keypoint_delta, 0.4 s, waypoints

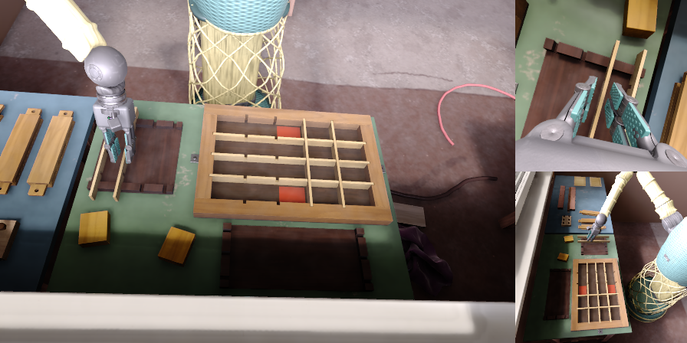R -275 769 491, 0 93 -36, -100 1 0, 26. Camera 836, 9 86 51, 99 -10 0

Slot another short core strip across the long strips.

R494502500499499499499499499
